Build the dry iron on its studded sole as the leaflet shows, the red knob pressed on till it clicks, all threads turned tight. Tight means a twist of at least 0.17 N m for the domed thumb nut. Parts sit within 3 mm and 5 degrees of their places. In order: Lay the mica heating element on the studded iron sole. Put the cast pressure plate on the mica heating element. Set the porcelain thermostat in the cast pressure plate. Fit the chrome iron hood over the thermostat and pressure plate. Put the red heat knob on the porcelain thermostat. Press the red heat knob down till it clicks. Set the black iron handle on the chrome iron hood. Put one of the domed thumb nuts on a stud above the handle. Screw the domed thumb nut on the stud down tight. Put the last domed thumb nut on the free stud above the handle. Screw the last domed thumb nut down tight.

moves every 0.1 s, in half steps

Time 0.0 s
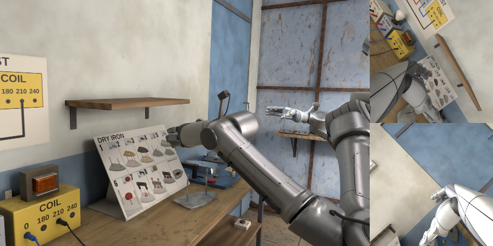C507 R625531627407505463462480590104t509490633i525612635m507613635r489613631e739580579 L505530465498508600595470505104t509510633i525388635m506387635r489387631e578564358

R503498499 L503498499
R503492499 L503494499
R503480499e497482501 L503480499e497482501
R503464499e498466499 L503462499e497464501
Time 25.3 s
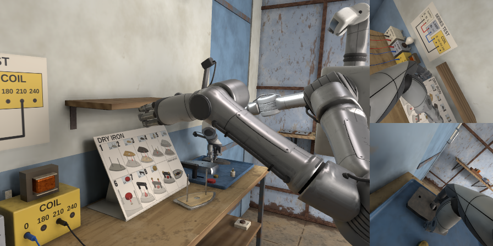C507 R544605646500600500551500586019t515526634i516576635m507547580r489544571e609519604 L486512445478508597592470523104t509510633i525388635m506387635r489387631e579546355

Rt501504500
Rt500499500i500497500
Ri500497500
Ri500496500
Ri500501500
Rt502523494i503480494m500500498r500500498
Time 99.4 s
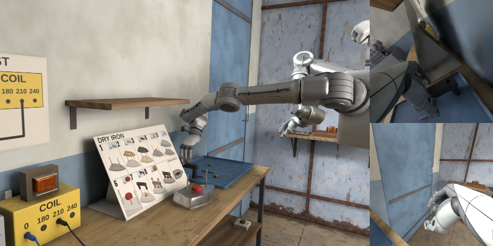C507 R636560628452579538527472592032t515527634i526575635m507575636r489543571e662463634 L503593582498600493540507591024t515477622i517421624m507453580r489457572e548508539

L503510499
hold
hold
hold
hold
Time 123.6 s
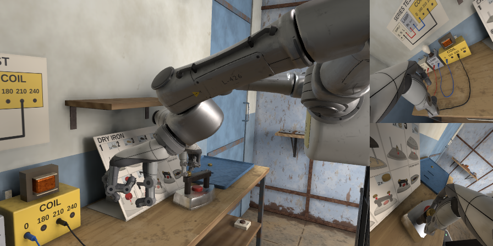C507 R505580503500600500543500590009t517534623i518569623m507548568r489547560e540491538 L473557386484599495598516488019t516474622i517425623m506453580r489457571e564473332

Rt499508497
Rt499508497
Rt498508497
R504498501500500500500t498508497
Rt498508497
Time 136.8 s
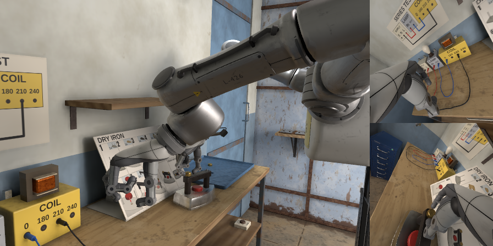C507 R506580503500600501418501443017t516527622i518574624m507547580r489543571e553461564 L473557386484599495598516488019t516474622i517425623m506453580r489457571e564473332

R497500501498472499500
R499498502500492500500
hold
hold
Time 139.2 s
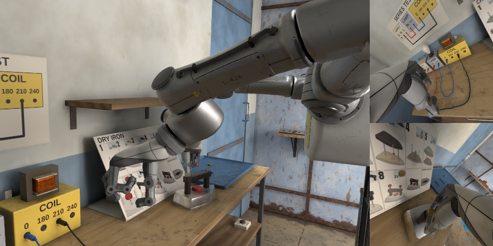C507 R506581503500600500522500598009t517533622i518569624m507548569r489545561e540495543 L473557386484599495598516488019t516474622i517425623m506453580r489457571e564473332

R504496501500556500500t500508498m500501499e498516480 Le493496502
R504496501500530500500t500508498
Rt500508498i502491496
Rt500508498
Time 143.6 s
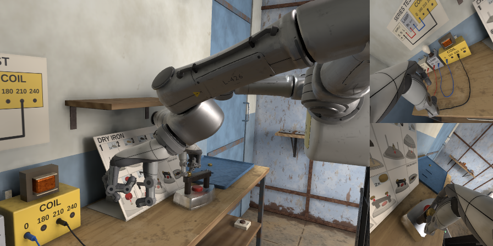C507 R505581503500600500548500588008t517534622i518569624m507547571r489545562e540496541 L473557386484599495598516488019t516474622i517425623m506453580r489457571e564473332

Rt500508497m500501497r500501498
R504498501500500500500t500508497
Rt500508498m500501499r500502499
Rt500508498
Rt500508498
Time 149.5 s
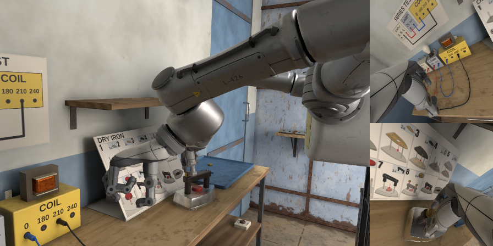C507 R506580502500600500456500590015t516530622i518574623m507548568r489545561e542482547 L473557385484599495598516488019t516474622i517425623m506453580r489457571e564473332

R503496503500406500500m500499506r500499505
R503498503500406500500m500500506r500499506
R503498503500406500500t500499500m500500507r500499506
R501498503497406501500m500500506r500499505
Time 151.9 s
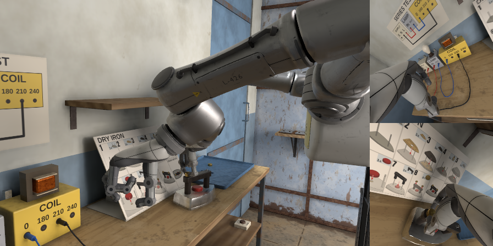C507 R505580503500600500453500588008t517534622i518569624m507547574r489543566e542484549 L473557386484599495598516488019t516474622i517425623m506453580r489457571e564473332

R504498499500598500500t500508498m500500497r500501497
R504498499502598501500
R504500499502594501500t500507498m500500497r500501497
R504498499500578500500e495536475
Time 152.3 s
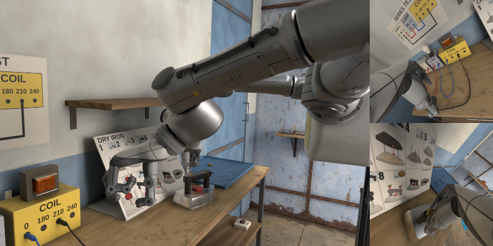C507 R505580503500600500522500598008t517534622i518570624m507547571r489544563e540494542 L473557386484599495598516488019t516474622i517425623m506453580r489457571e564473332

R504498499500556500500t500507498m500501497r500501498e498512480
R504498499500530500500
hold
Rt500507498r499501499
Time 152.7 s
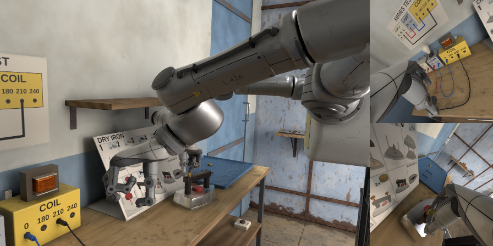C507 R505580503500600500547500588009t517534622i518569624m507548568r489545561e540496540 L473557386484599495598516488019t516474622i517425623m506453580r489457571e565473332

hold
R504498501500500500500t500507498
Rt500507498
Rt500507498i502490496
Rt500507498
Rt500506498i501492497
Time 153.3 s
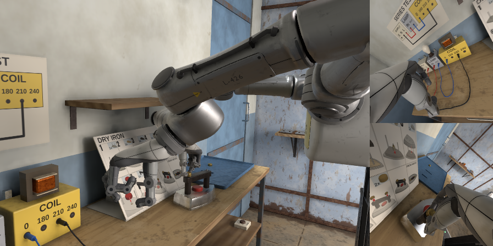C507 R505580503501600500548499588009t517534622i518569624m507548568r488546560e540496540 L473557386484599495598516488019t516474622i517425623m506453580r489457571e565473332

R504498499499488502500t500503499i500497499
R504498499499476502500t500500501i499500500
R504494499500458500500t500499500i500501500
R504492499500442500500
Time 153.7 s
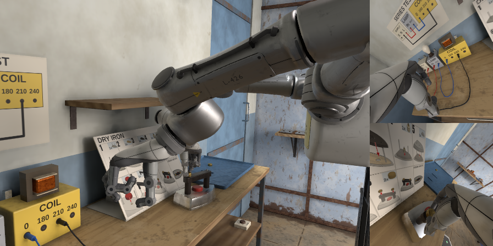C507 R506580503501600500527500596011t517532622i518571624m507548568r488546560e540493541 L473557385484599495598516488019t516474622i517425623m506453580r489457571e564473332

R504492499499424502500t500499499i500500499
R502494501499412502500t500498500i500502499
R501496503500406500500t499496500i499503499
R503498503500406500500i500503500
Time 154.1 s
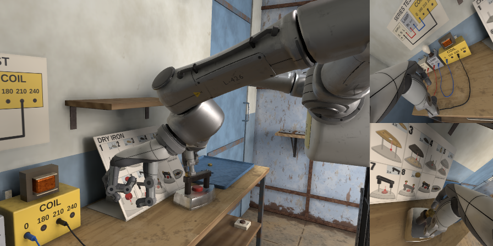C507 R506579503500600500464500593015t516530622i517574623m507548568r488546560e541484544 L473557385484599495598516488019t516474622i517425623m506453580r489457571e564473332

R504498501500406500500i500501500m500499504r500499504
R504498501500406500500t500498500m500499506r501497507
R503498503500406500500m500500506r501498508
R503498503498406499500m500500507r500499506
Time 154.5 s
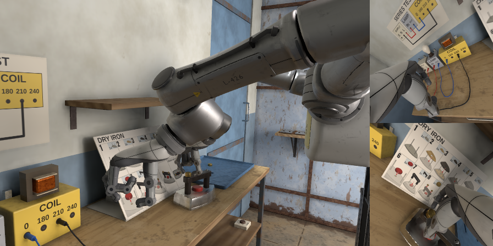C507 R506580503501600501413500548017t516527622i517575623m507548574r489544567e545475554 L473557386484599495598516488019t516474622i517425623m506453580r489457571e564473332

R501496503497406501500m500500506r500500504
R501498503497406501500r500500503
R501500503497422501500e524480543
R501504504498442499500
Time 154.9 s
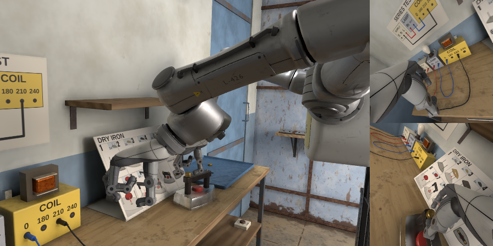C507 R506580503500600501401500489017t516527622i517574623m507547580r489544571e551470566 L473557386484599495598516488019t516474622i517425623m506453580r489457571e564473332

R499504502498466499500
hold
hold
hold
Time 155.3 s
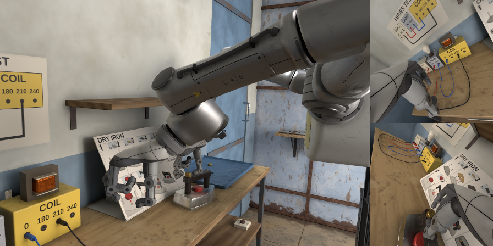C507 R505580503500600500402500478017t516527622i517574623m507547580r489544571e552469567 L473557385484599495598516488019t516474622i517425623m506453580r489457571e564473332

R503498503500502500500t500501500
R504498501500504500500t500504500i500496500
R502498501500508500500t501505500
R502498501500514500500t501505500i501496500
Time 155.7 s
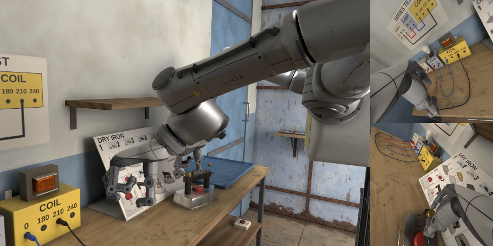C507 R505580503500600500402500482012t516531622i518571623m507547580r489544571e552469567 L473557386484599495598516488019t516474622i517425623m506453580r489457571e564473332

R504498501500534500500t501505500i501496500
R504500499500556500500t500499500i501496500
R504500499500578500500t500501500i500499500
R503500499502592501500t500504499i500497499r500500499
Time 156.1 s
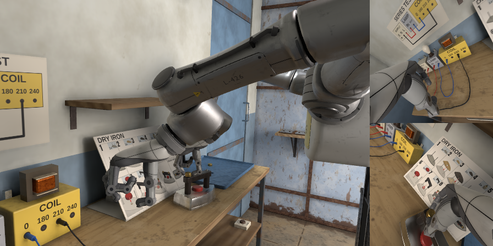C507 R506580503501600499404501527011t516531622i518570624m507547580r489544571e549473563 L473557386484599495598516488019t516474622i517425623m506453580r489457571e564473332

R504500499502598501500t501509498i501494497m500500496r500500497
R504498499502598501500t501510497i501492496
R504498499502598501500t501508498r500500497
R504498499502598501500t501508498i501491497m500500497r500500497
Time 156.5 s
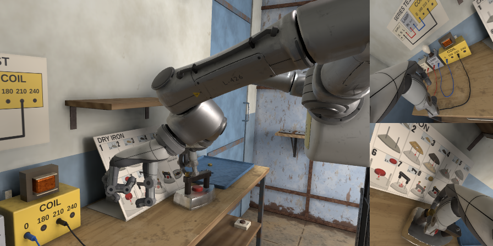C507 R506580503500600499438500578008t517534622i518569623m507547576r489544568e543481551 L473557385484599495598516488019t516474622i517425623m506453580r489457571e564473332

R504498499500598500500t500508498m500500497r500500497
R504498499500598500500t500508498m500500497r500500497
R504500499500598500500t500508498m500500497r500501497
R504500499501594498500
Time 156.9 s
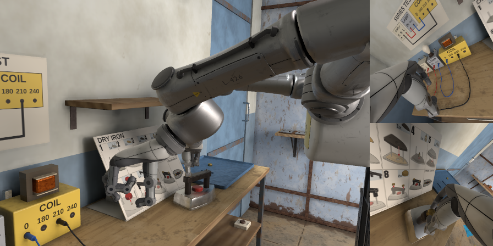C507 R505580503500600500515500599008t517534622i518570624m507548571r489544564e540491543 L473557386484599495598516488019t516474622i517425623m506453580r489457571e564473332

R504500501501576498500t500507498m500500497r500501497
R504498501500554500500
R504498499501528503500t500507497m500501497r500501498
Rt500507497
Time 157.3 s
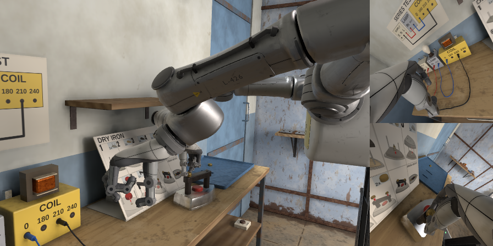C507 R505580503500600501547500588008t517534622i518569624m507548568r489545561e540497541 L473557386484599495598516488019t516474622i517425623m506453580r489457571e565473332

R504500499500500500500t500507498r500501499
hold
hold
R504498501500500500500
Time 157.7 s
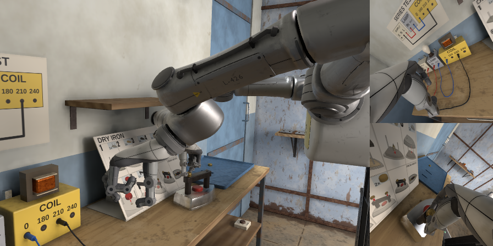C507 R505580503501600500547499588009t517534622i518569624m507549568r489546560e540498541 L473557386484599495598516488019t516474622i517425623m506453580r489457571e565473332

hold
Rt500508498
Rt500508498i501491496
Rt500506499i501492497
R504498499499488502500t500503500i500497499
R504498499499474502500t500499500i501500500
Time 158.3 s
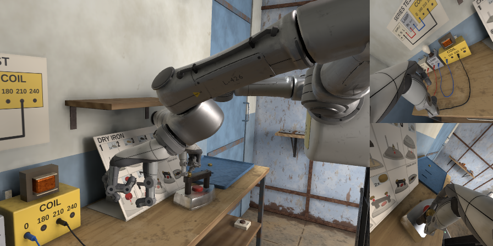C507 R505580503501600501546499589009t517534622i518569624m507549568r489546560e540497541 L473557386484599495598516488019t516474622i517425623m506453580r489457571e565473332

R504496499499456502500i500501500
R504494499500440500500
R503492499500424500500t500499500i500500499
R502496501500412500500t500497500i500501500
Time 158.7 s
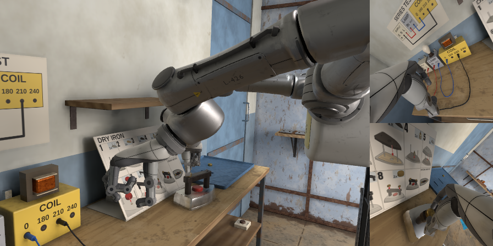C507 R506579502500600500507500600011t517533622i518572624m507549568r489546560e540491543 L473557385484599495598516488019t516474622i517425623m506453580r489457571e564473332

R501496503499406502500t500496500i500503499
R503498503500406500500
R504498501500406500500t500498500m500499502r500499502
R504498501498406499500m500499506r500499505
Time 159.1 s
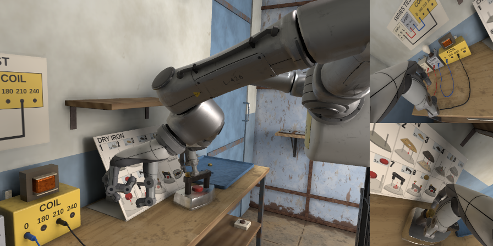C507 R506579502500600501441500581016t516529622i518575623m507548568r489546561e543481549 L473557386484599495598516488019t516474622i517425623m506453580r489457571e564473332

R503498503498406499500t500499500i500499500m500498508r500499506
R503496503500406500500t500499500m500499508r500499506
R501496503499406502500i499499500m499500506r500499505
R501498503497406501500r500499504
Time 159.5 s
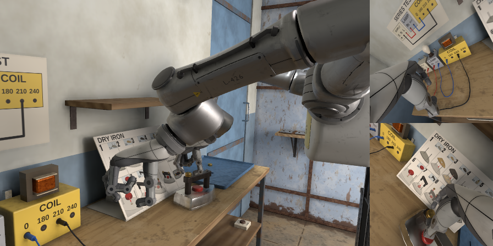C507 R506579502500600501403500525016t516528622i518574623m507546578r489544568e548474562 L473557386484599495598516488019t516474622i517425623m506453580r489457571e564473332

R501502503498420499500m500501502r500499503
R501504503498440499500
R499504502498468499500m500500501
R499500502497488501500
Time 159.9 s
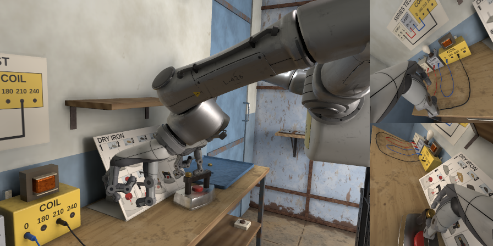C507 R506580503500600501402500479017t516528622i517574623m507547580r489543571e552472569 L473557386484599495598516488019t516474622i517425623m506453580r489457571e564473332

hold
R502498501498502499500
hold
hold
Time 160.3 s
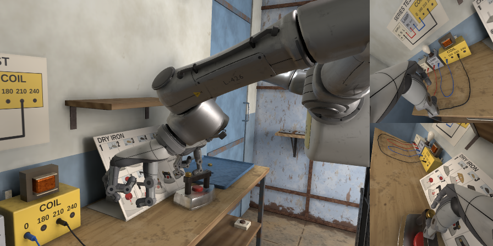C507 R506580503500600500402500479016t516528622i517574623m507547580r489543571e552472570 L473557386484599495598516488019t516474622i517425623m506453580r489457571e564473332

Rt500501500
R503500503500504500500t501504500i501496500
R503500503500506500500t501505500
R504498501500512500500t501505500i501496500
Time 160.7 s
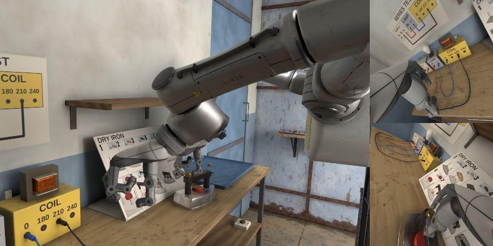C507 R506580503500600500402500482011t516531622i518571623m507547580r489543571e552472570 L473557386484599495598516488019t516474622i517425623m506453580r489457571e564473332

R504498499500534500500t500499500i500496500e488508479
R504498499500558500500t500499500i500498500
R503498499500578500500t500504499i500497499
R504500499502592501500t501508498i501494497m500500497r500500497
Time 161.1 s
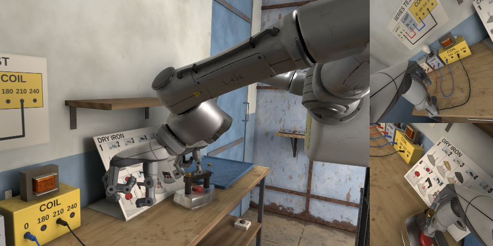C507 R506580503501600499404501527010t517532622i518569623m507547580r489543571e549475564 L473557385484599495598516488019t516474622i517425623m506453580r489457571e564473332

R504498499502598501500t501510498i501492497
R504498499502598501500t500508498i501492497m500500496r500500497
R504498499502598501500t500508498i501491497m500500497r500500497
R504498499502600501500t500508498m500500497r500500497
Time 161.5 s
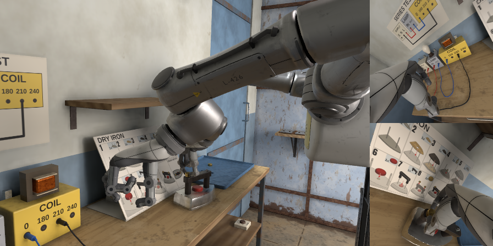C507 R506580503500600499445500583008t517534622i518569623m507547575r489543567e543483552 L473557386484599495598516488019t516474622i517425623m506453580r489457571e564473332

R503498499502600501500t500508498m500500497r500500497
R504500499500598500500t500507498m500500497r500501497
R504500499500598500500t500507498m500500497r500501497
R504500499501594498500t500507498m500500497r500501497e492540464
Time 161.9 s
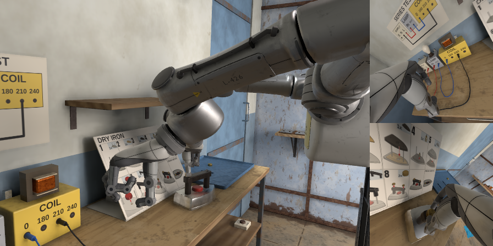C507 R506580503500600500514500599008t517534622i518569624m507547571r489544563e540493544 L473557386484599495598516488019t516474622i517425623m506453580r489457571e564473332

R504498499501578498500t500507498m500500497r500501498e495518469
R504498499500556500500t500507498m500501498
R504498499499530502500t500507498m500501498r500502499
R504500499500510500500t500507498m500501499
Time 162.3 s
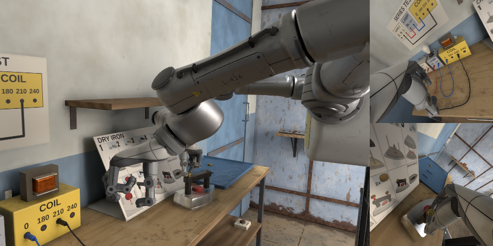C507 R506580503500600500547500588008t517534622i518569624m507548568r489546561e540496541 L473557386484599495598516488019t516474622i517425623m506453580r489457571e564473332

Rt500507498
Rt500507498
R504498501500500500500t500507498
Rt500507498
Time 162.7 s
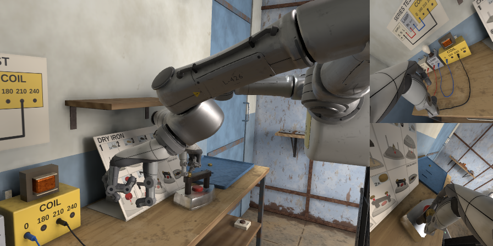C507 R506580503501600500547499588008t517534622i518569624m507548568r489547561e540496541 L473557386484599495598516488019t516474622i517425623m506453580r489457571e564473332

Rt500507498
Rt500507498
R504498501500500500500t500507498
Rt500507498
Rt500507498
Rt499507498
Rt499507498
R504498501499490502500t500503499i501496498
R504500499499478502500t500499500i500500501
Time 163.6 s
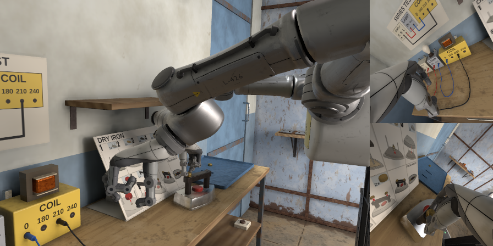C507 R506580503501600500546499589009t517533622i518569624m507548568r489547561e540496541 L473557386484599495598516488019t516474622i517425623m506453580r489457571e564473332

R503498499499462502500i500501500
R503492499500446500500
R503492499500430500500t500499500i500500499
R502494501500416500500t500498500i500501499
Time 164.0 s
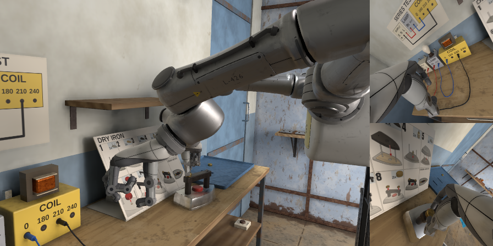C507 R506579502500600500510500599011t517532622i518571624m507548568r489547561e540490542 L473557386484599495598516488019t516474622i517425623m506453580r489457571e564473332

R504498501500406500500t499496500i499503499
R504498501500404500500
R503498503500406500500i500502500m500499504r500498504
R503496503498406499500t500498500m500498507r500499506
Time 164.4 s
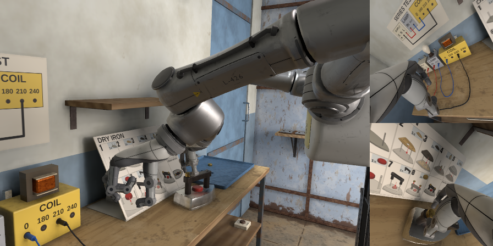C507 R506580502500600501444500583016t516529622i517574623m507548569r489546561e542480548 L473557385484599495598516488019t516474622i517425623m506453580r489457571e564473332

R503496503497406501500m500498508r500499506
R503498503499406502500m500500507r500499506
R503498503500406500500m500501505
R501498503498406499500r500499503
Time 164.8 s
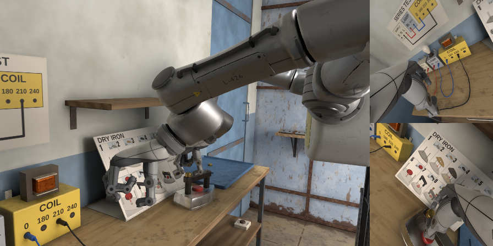C507 R506580503500600501404500527017t516527622i518574623m507547578r489544569e547473560 L473557386484599495598516488019t516474622i517425623m506453580r489457571e564473332

R501500503497418501500
R501504503497438501500m500500501
R499502502498462499500r500500501
R499500502498484499500
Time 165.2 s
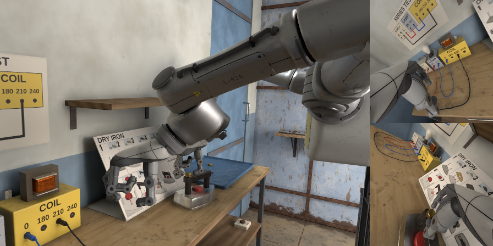C507 R506580503500600501402500480017t516527622i518574623m507547580r489544571e552470568 L473557386484599495598516488019t516474622i517425623m506453580r489457571e564473332

hold
hold
hold
R502498501500502500500t500503500i500497500
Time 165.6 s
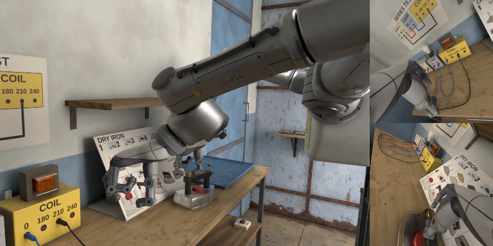C507 R506580503500600500402500479017t516527622i518574623m507547580r489544571e552470569 L473557385484599495598516488019t516474622i517425623m506453580r489457571e564473332

R502500501500504500500t501504500i500496500
R502498501500508500500t501504500i500496500e496500492
R504498501500514500500t501504500i501496500e495502490
R504498501500532500500t500499500i501496500
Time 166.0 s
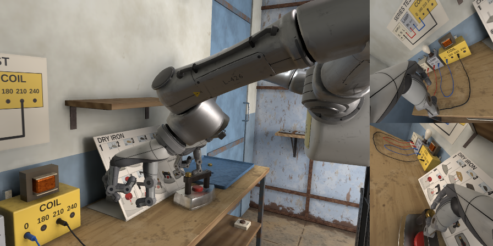C507 R506580503500600500402500483012t516531622i518571623m507547580r489544571e551470568 L473557386484599495598516488019t516474622i517425623m506453580r489457571e564473332

R504500501500556500500i501496500
R504500499500578500500t500503499i500498499r500500499
R504500499502592501500t500507499i500495498m500500497r500500497e468526435
R504500499502598501500t501510498i501493497
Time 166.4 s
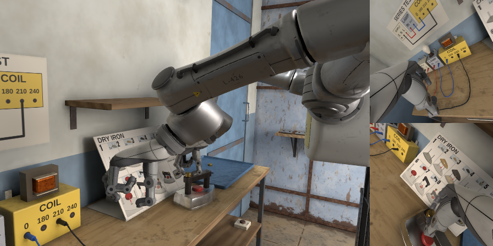C507 R506580503501600499406501535010t517532622i518569623m507547579r489544570e547475560 L473557386484599495598516488019t516474622i517425623m506453580r489457571e564473332

R504498499502598501500t500508498i501492497m500500496r500500497
R504500499502598501500t500508498i501491497m500500497r500500497
R504500499502600501500t500507498m500500497r500500497
R504500499500600500500t500507498m500500497r500500497
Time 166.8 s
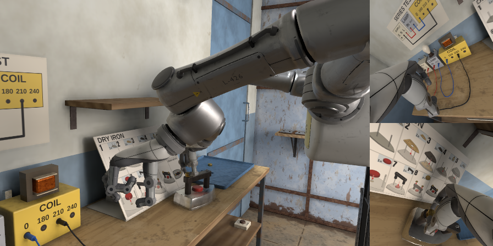C507 R506580503500600500453500588008t517534622i518568623m507547575r489544566e542483548 L473557386484599495598516488019t516474622i517425623m506453580r489457571e564473332

R504500499500598500500t500507498m500500497r500501497
R504500499501598498500t500507498m500500497r500501497
R505500497501596498500t500507498m500500497r500501497
R504502499500578500500t500507498m500500497
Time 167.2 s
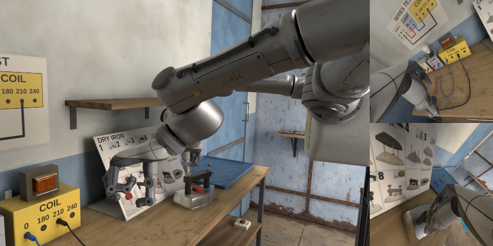C507 R506580503500600500522500598008t517534622i518568624m507547571r489545562e540493542 L473557386484599495598516488019t516474622i517425623m506453580r489457571e564473332

R504500499500556500500t500507498m500501497r500501498e499524485
R504500499500530500500t500507498
Rt500507498m500501499r500501499
Rt499507498
